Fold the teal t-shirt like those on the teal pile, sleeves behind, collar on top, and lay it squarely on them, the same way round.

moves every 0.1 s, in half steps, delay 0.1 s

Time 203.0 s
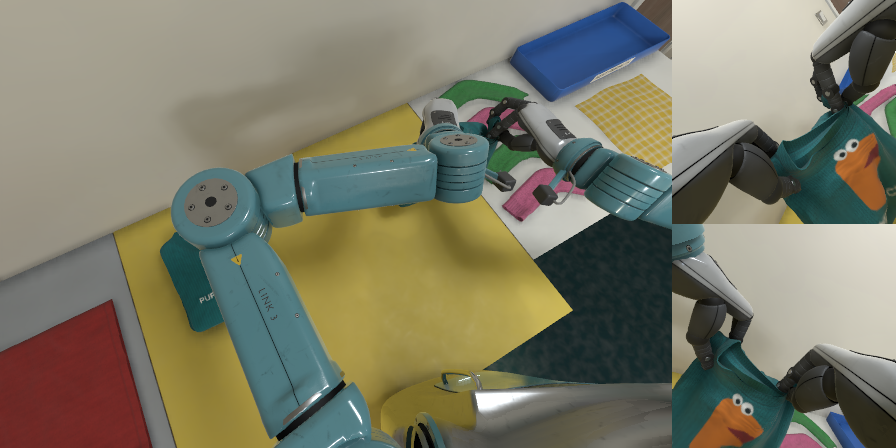C567 R571614340463585538489455589000t505561615i521542622m504578624e661607286 L543615340502595531494531405005t514469625i521449626m507450626e469581286

hold
hold
R504498501
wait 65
Ri496479487
hold
hold
hold
hold
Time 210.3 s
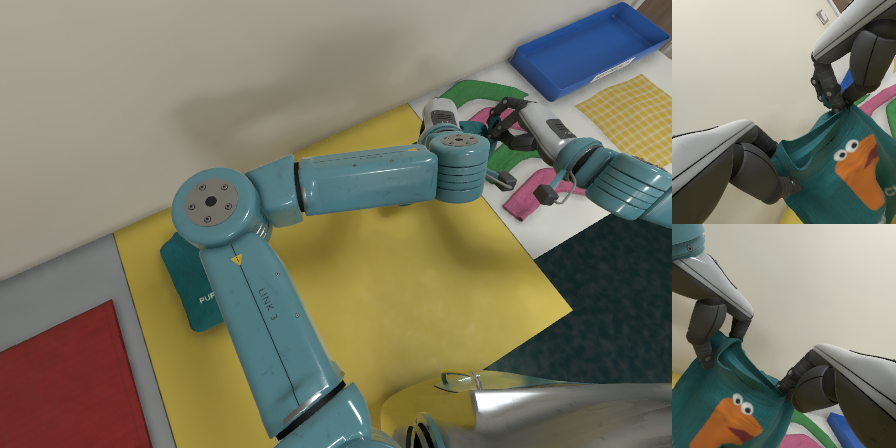C567 R571614340463585538489455589000t505562615i521543623m504578624e661607286 L543615340502595531494531405005t514469625i521449626m507450626e469581286

hold
hold
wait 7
B499503504
B496512514
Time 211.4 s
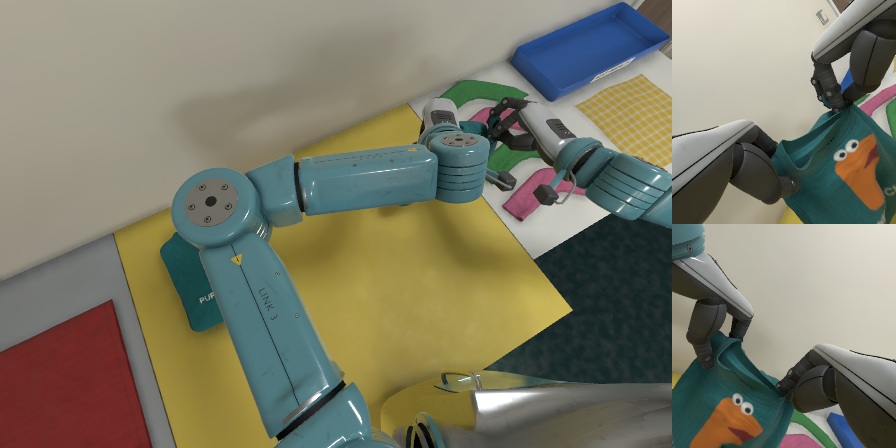C567 R571614340463585538488455589000t505562615i521543623m504578624e660607286 L542615340501595531494531405005t514469625i521449626m507450626e468581285

B492524527
L490498498 B488536540
B485545550
B482551558
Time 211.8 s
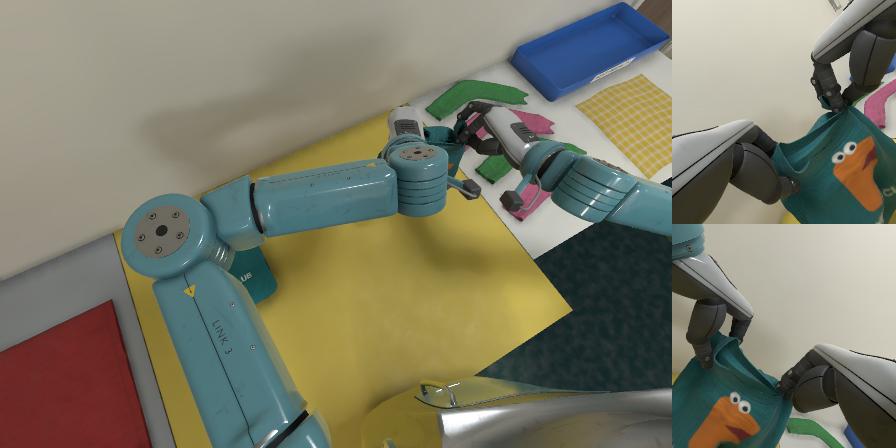C567 R541614334459585533478455587000t505562615i521543623m504578624e636607290 L513615331498595530505531405005t514469625i521449626m507450626e445581268

B479556564
B478558568
B478558568
R504496501502500500500 B479556564
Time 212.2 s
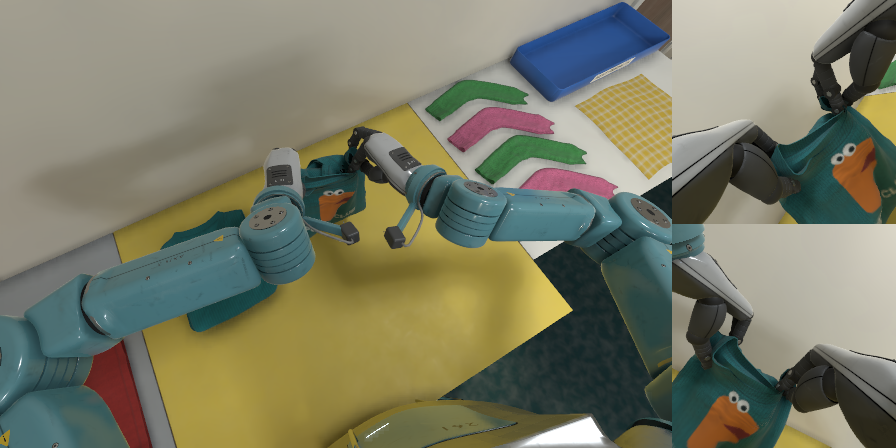C567 R489614314453585524461455581000t505562615i521543623m504578624e592607291 L463615305492595530525531408005t514469625i521449626m507450626e410581230

B481551558
B484543551
B488534541
B492524528
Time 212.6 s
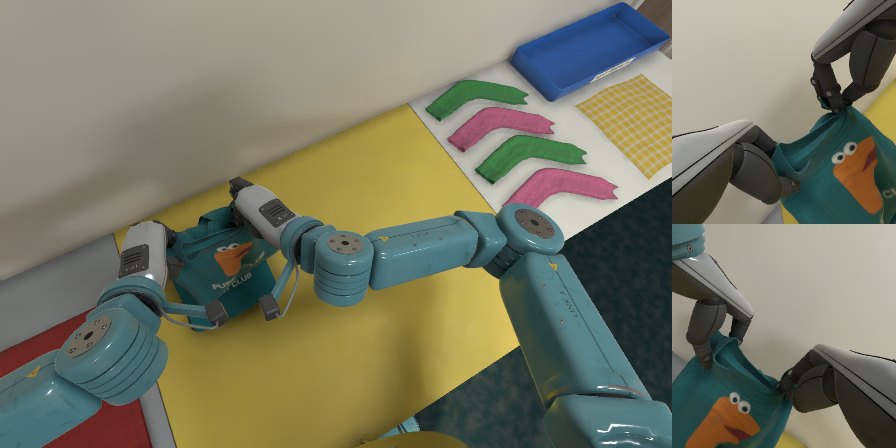C567 R453614292449585517449455573000t505562615i521542623m504578624e558607286 L428615278487595528539531413005t514469625i521449626m507450626e388581196

B496513514
hold
hold
hold
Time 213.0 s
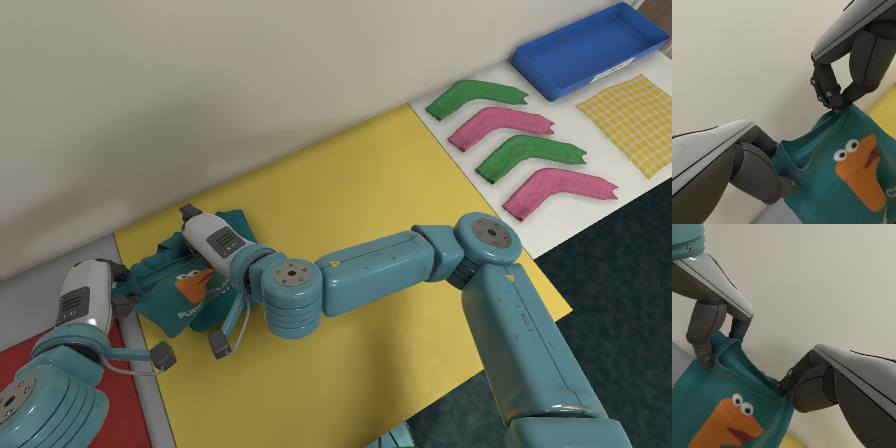C567 R448614288449585516447455572000t505562615i521542623m504578624e553607284 L424615274487595528541531414005t514469625i521449626m507450626e385581190

hold
hold
hold
hold
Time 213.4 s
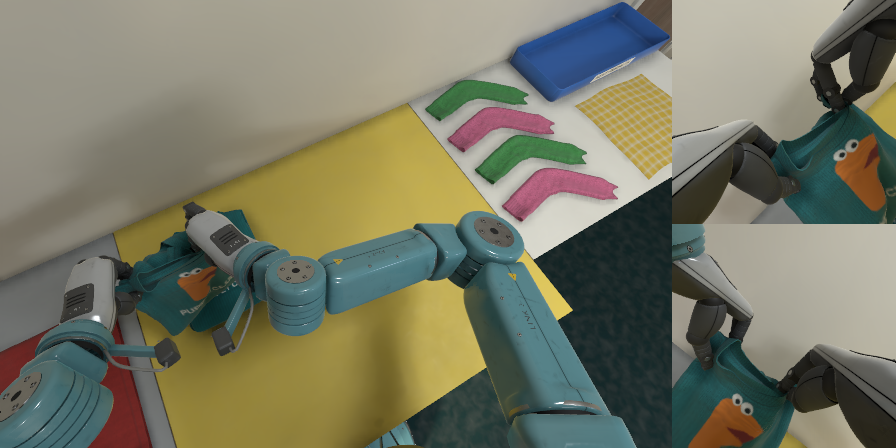C567 R448614288449584516447455572000t505562615i521542623m504578624e553607284 L424615274486595527541531414005t514469625i521449626m507450626e385581190

R500500500 L500500500500500500500
hold
hold
hold
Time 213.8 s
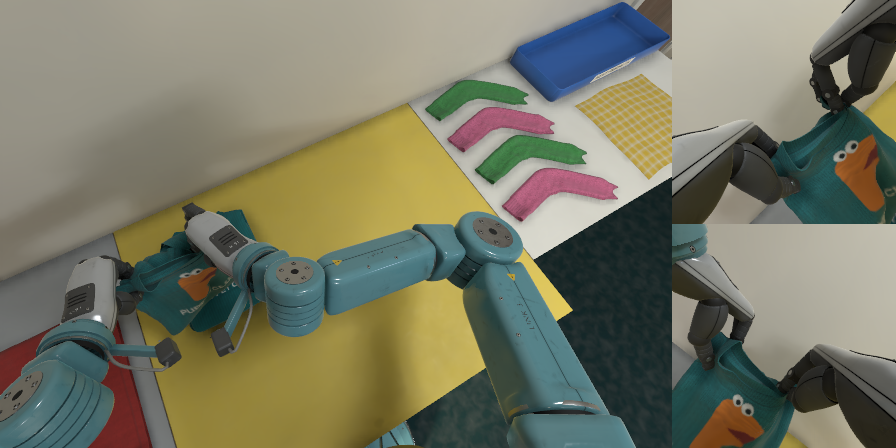C567 R448615288449584516447455572000t505562615i521542622m504578624e553607284 L424615274487595527541530414005t514469625i521449626m507450626e385581191

hold
hold
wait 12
R506502499 L502502498
R511506496 L507506497
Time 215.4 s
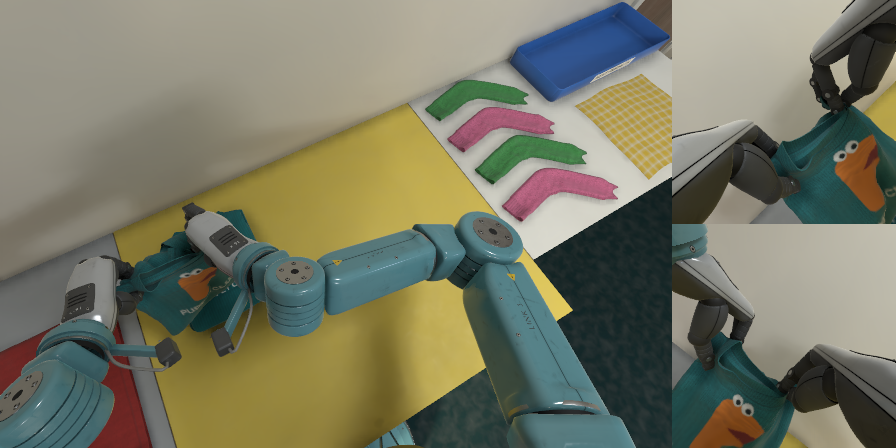C567 R448615288449584516447455572000t505562614i521542622m504578624e553608284 L424615274487595527541530414005t514469625i521449626m507450626e386581191

R515510495 L511512496
R518512493 L513514496
R520514493 L513518496
R521516494 L515520497
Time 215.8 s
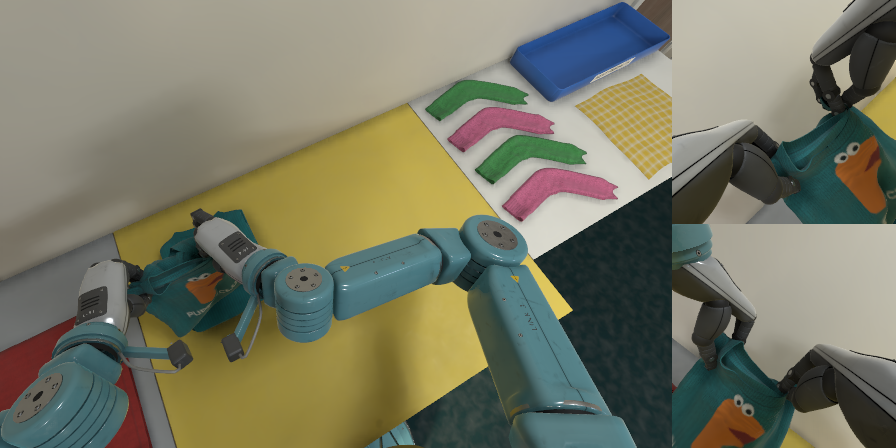C567 R452618286449584516447455572000t505562614i521541622m504579624e556609283 L428619273487595527541531414005t514469625i521449626m507450626e387583192

R521520494 L515520497
R520520493 L514522499
R517522495500502500500 L510522500
R515522497 L506522501
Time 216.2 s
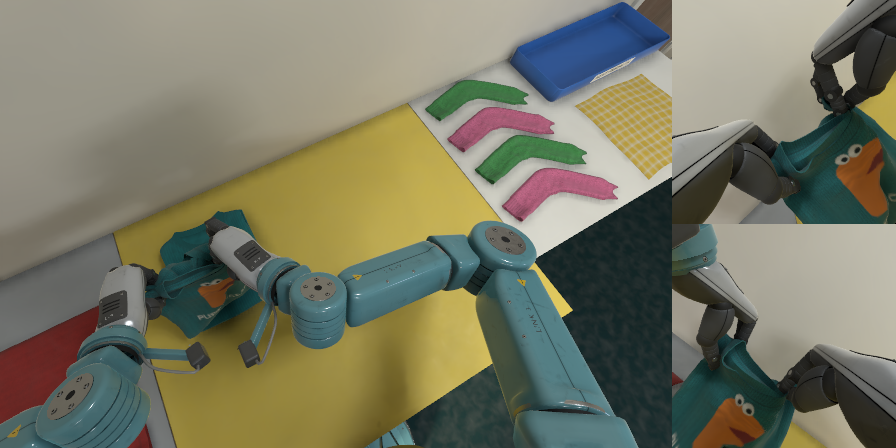C567 R455623285449584516448455572000t505562614i521541622m504579624e560612282 L430623273487595527541530414005t514469625i521449626m507450626e388586194

R510524500500500498500 L502522502498502500500
R504522503498500498500 L497522507494502499500
R499522508496500497500 L490520512494500497500
R495522513494500497500 L486520518494498497500
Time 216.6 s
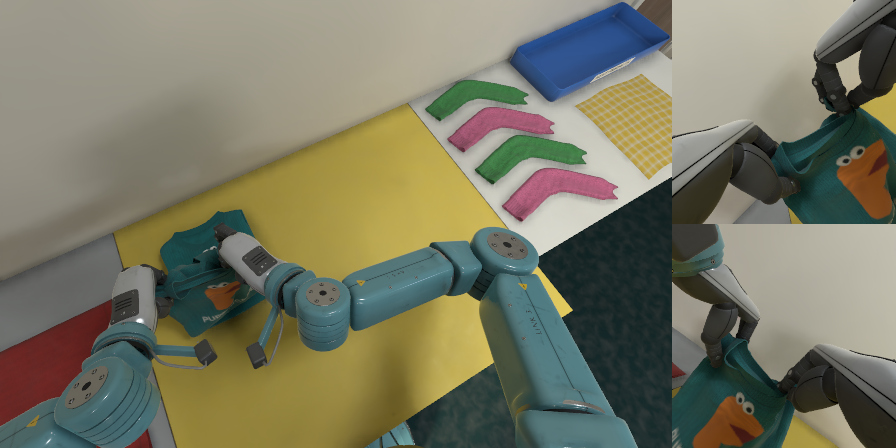C567 R456628285450586515447457573000t505562614i521541622m504579624e562614280 L430628275488596524541527413005t514469625i521449626m507450626e389588195

R492520519493500497500e499492504 L484518519494498497500e503498505
R492520521493500495500 L484518521493500497500
R492518521493500495500 L486518520493500497500
R492518519493500497500 L486518518493500497500
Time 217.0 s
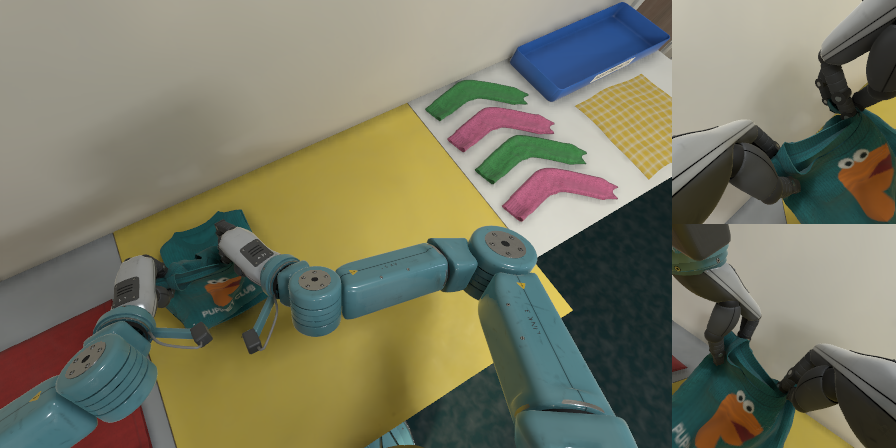C567 R454632289453588510446463576000t505562614i521541622m504579624e561613281 L428632279491598519542521412005t514469625i521449626m507450626e390588196

R492518519493500497500 L486516518495500495500
R492518519493498495500 L489516516495500495500
R494516519493500495500 L489516516493500497500
R495514517493500497500 L487516516493500497500
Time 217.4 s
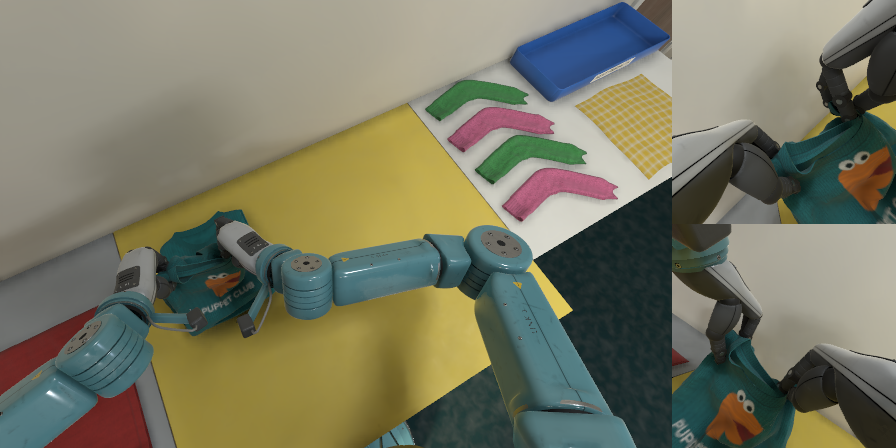C567 R452636292456590505445469578000t505562614i521541622m504579624e559613281 L426636283494599514542515411005t514469625i521449625m507450626e391589197

R495512515494500497500 L489514514494500497500
R495512515495500495500 L490514512494500497500
R495512513495500495500 L490512512494498497500
R496510511494498497500 L490510510494498497500
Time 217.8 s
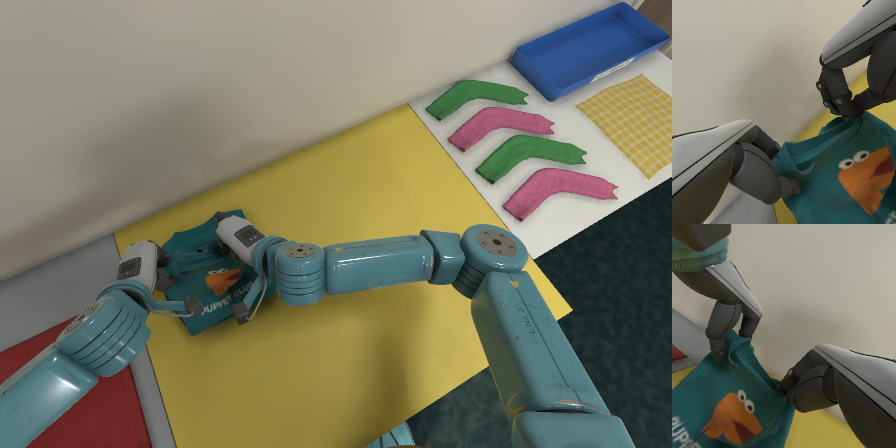C567 R450639294458591501444474579000t505562614i521541622m504579624e557613281 L424639285497599510543510410005t514469625i521450625m507450626e392590199

R496508511494498497500 L490510508496500497500
R498506512496500497500 L492508509496500499500
R499504508498500498500 L493506507496500499500
R499504508498500500500 L495504505
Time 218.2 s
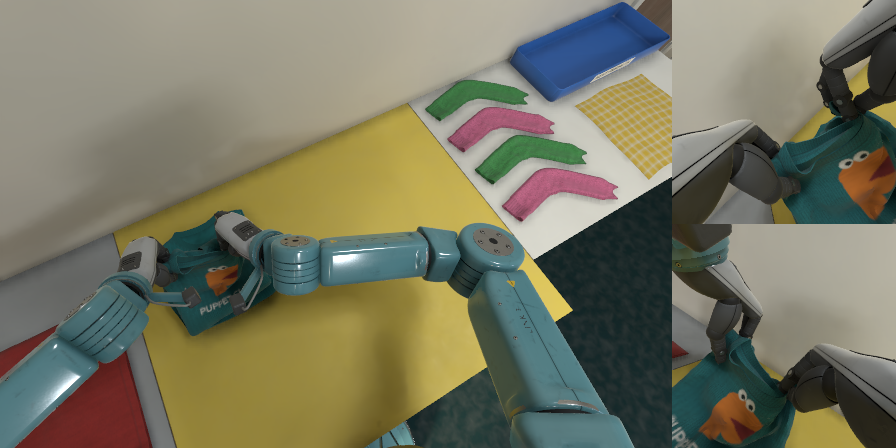C567 R450641296460592498443477579000t505562614i521541622m504579624e556612282 L424640287498600507543507410005t514469625i521450625m507450626e393590200

R499502506498500500500 L495502503
R502500502
hold
hold
R504494501502500500500 L496496497
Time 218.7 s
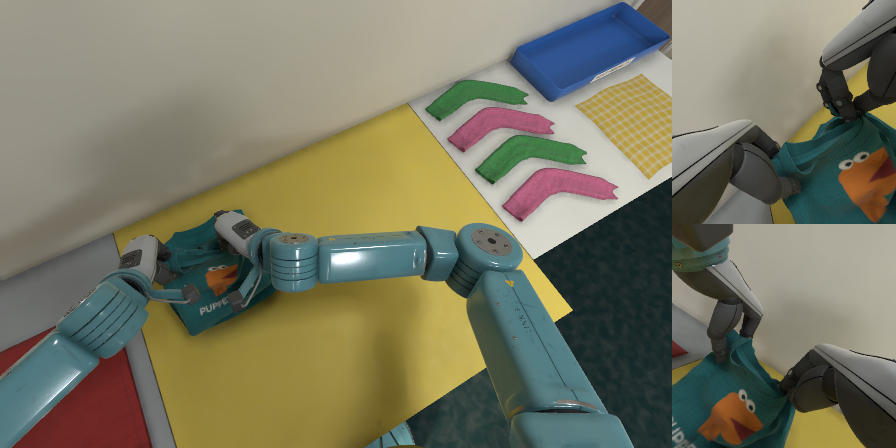C567 R449641296460592497444478579000t505562614i521541622m504579624e556612282 L424641287498600507543507410005t514469625i521450625m507450626e393591200

R507488497504500501500 L499490494502500500500
R507484493504500503500 L500484492504500503500
R508480489506500503500 L502482490505500505500
R511478486506500503500 L503480486507498505500e491486492
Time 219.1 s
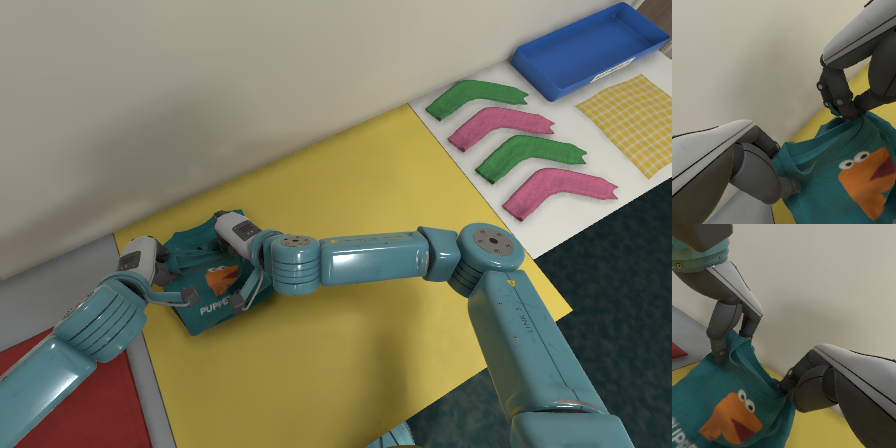C567 R450639295459591499444475579000t505562614i521541622m504579624e557612282 L424639286497600509542509410005t514469625i521450625m507450626e392590199

R513474484507500503500 L505476485507498503500
R514472482507500503500 L505474483507500503500
R514474482507500503500e513490505 L505474483507500505500
R514474480509498504500 L505474483507500505500
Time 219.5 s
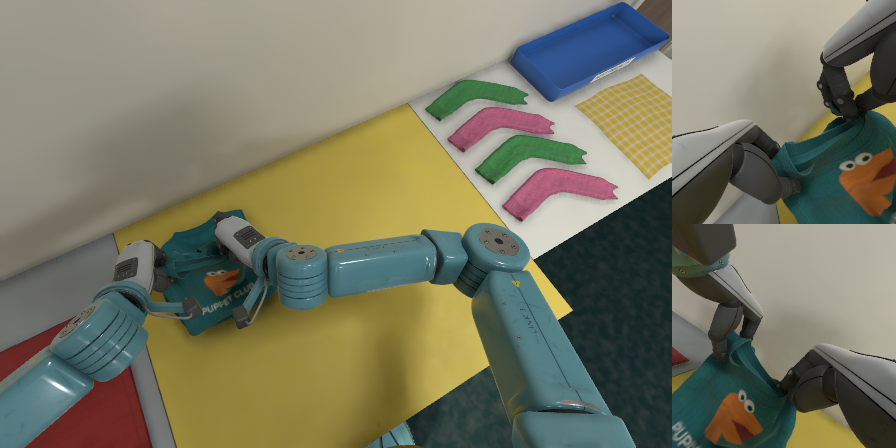C567 R452633291456590504445469578000t505562614i521541622m504579624e559612282 L426633282494599515542516411005t514469625i521450625m507450626e391588197

R516472479509498504500 L508474481509500506500
R516474479509500506500 L508474479509498506500
R516476479509500506500 L506476479509498506500
R516478481509500504500 L506478481509500506500
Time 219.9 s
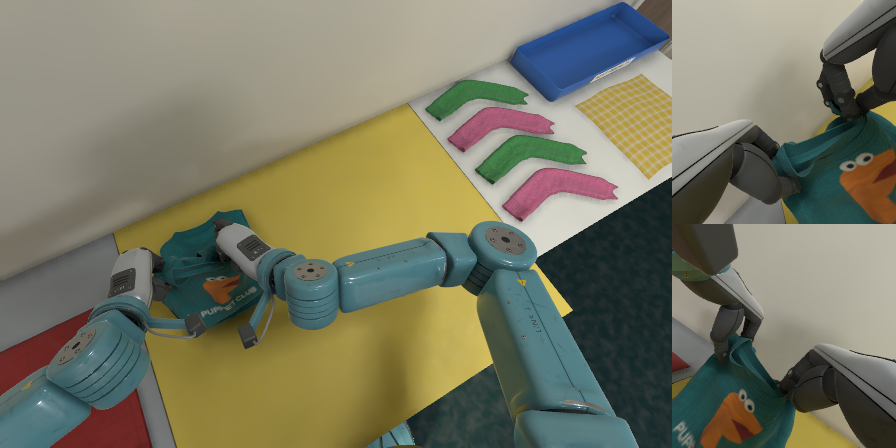C567 R455628286452587510446462575000t505562614i521542622m504579624e561612282 L428628279491597521542523412005t514469625i521450625m507450626e389587196

R516480481507500503500 L505480483507500505500
R514482480507500503500 L505482483507500505500
R511484484507500503500 L505486485505500505500
R510488488506500503500 L500490488506498503500
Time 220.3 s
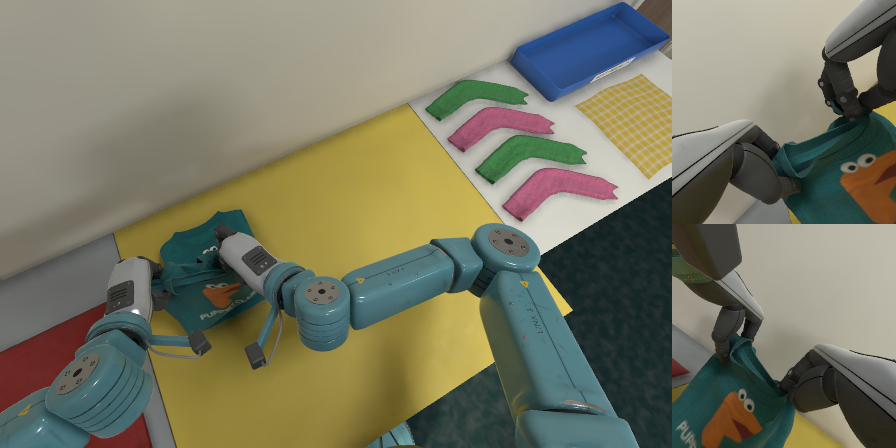C567 R457624283450585515447456573000t505562614i521542622m504579624e562612281 L430625275488596526540529413005t514469625i521449625m507450626e389586195

R508490491 L500492492504498503500
R507494495
R504498499502498500500
R504504501 L494502499
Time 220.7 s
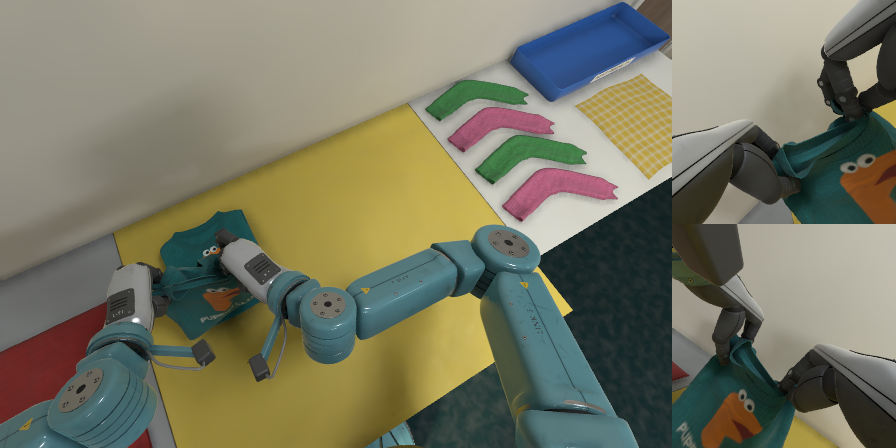C567 R458623281449585516448455572000t505562614i521542622m504579624e562613281 L431624274487595527540530414005t514469625i521450625m507450626e388586195

R502508502500500500500 L494508501
R502514502 L494514501498500500500
R502518502498500498500 L493516503
R501518504496500497500 L493516505496498499500
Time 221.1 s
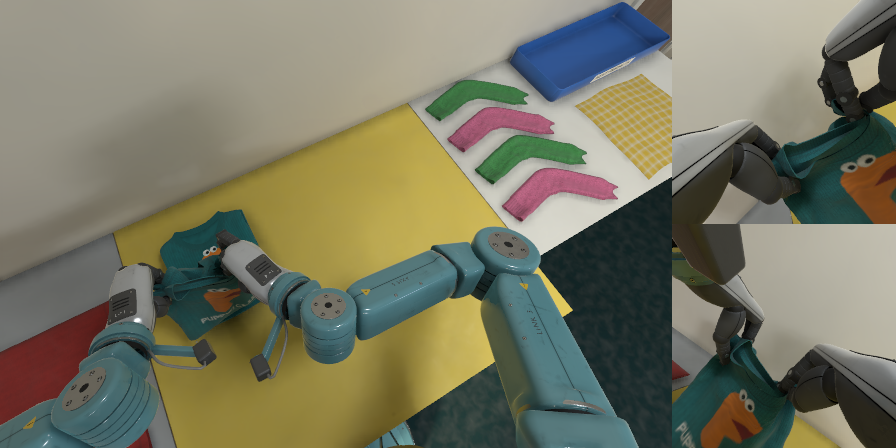C567 R458626281449585516448455573000t505562614i521542622m504579624e563614280 L430626274487596526540529413005t514469625i521450625m507450626e388587194

R501518506496498497500 L492516509496498497500e500498502
R498518512494498497500 L488516512494500497500
R495518515493500497500e501492504 L485514515494500497500
R492516519493500495500 L485514517493500497500
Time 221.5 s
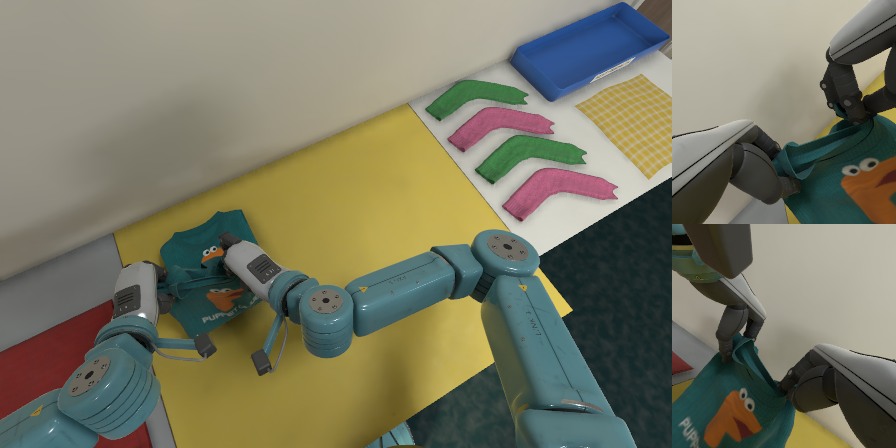C567 R457630283451586512447459574000t505562614i521542622m504579624e563614280 L430629276489597523541525412005t514469625i521450625m507450626e389587195

R492516521493500495500 L484516519493498497500
R492516521493500495500 L484518519493498497500
R492518521493500495500 L484518519493500497500
R492518521493498497500 L485516517493500497500
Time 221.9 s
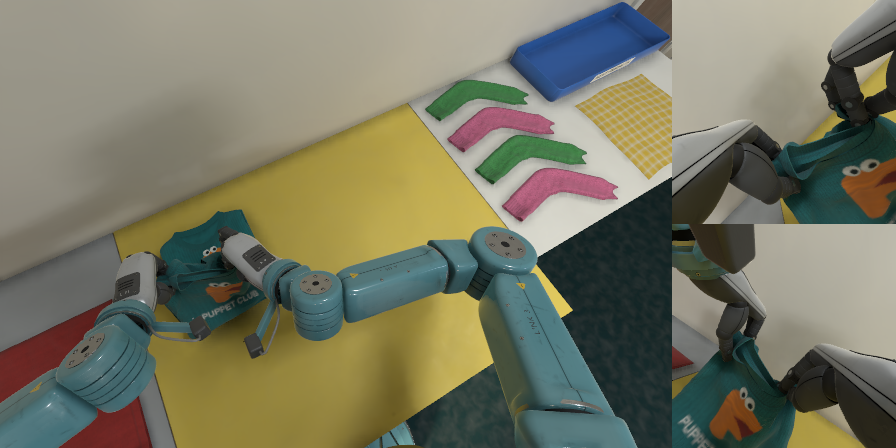C567 R455634286454589508446465576000t505562614i521542622m504579624e561614281 L427633280492598517542519411005t514469625i521450625m507450626e390588197

R494516521493498497500 L485516517494500497500
R494516521493500495500 L486516518494500497500
R492516519493500495500 L486516518494500497500
R493514517495500495500 L485516515493498497500
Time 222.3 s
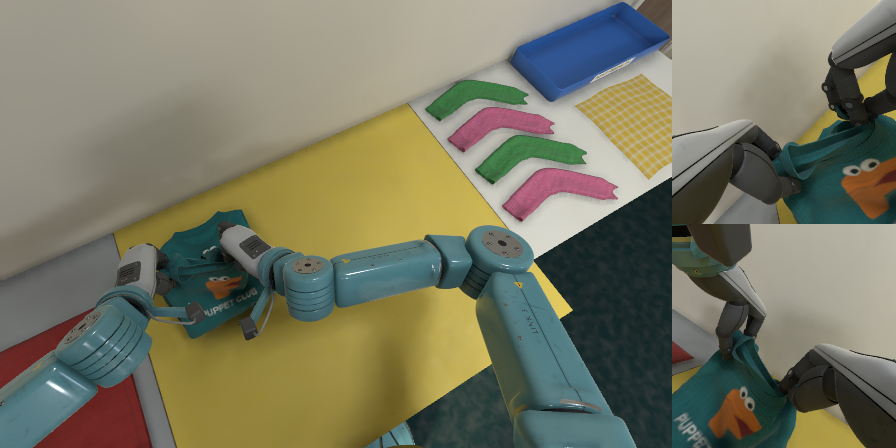C567 R452638291457590502444472578000t505562614i521542622m504579624e559613281 L425637284495599512542513410005t514470625i521450625m507450626e392589198

R495512517494500497500 L487514516494498497500
R495512515494500497500 L487512514496500497500
R497510514496500497500 L490510510496500497500
R498508512496500497500 L490508508
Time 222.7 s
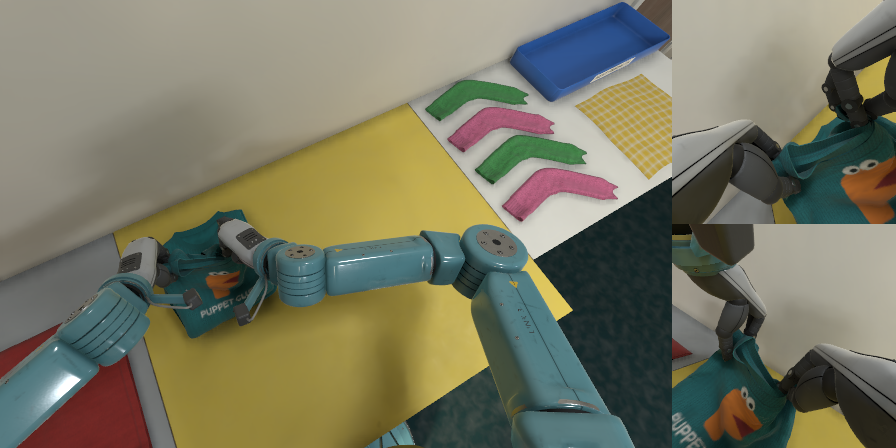C567 R451640293459591499444476579000t505562614i521542622m504579624e557613281 L424640286498600509542509410005t514470625i521450625m507450626e393590200

R498506510 L493506507498500500500
L493502505498500500500
hold
hold
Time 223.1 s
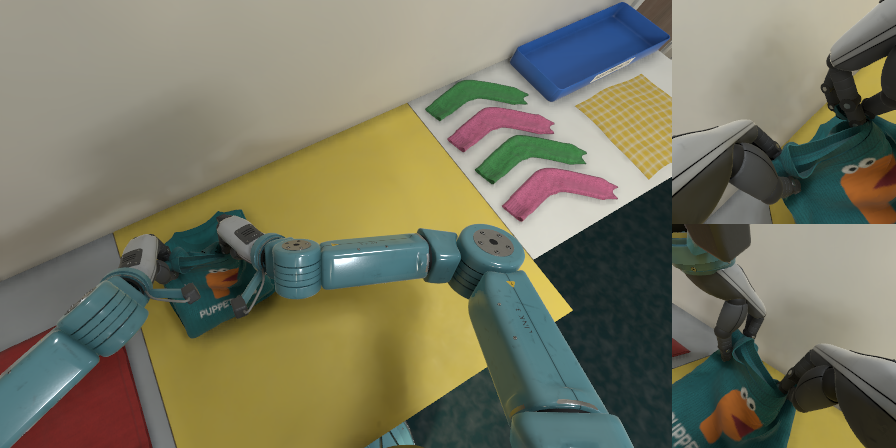C567 R450641294460591498444477580000t505562614i521542622m504579624e557613281 L423641288499600507542507410005t514470625i521450625m507450626e393590200

hold
R501502504498498498500 L494502501
R501504506 L493504505498498500500
R499506508498500498500 L490506508496498499500
R498510512496500497500 L490508510496500499500
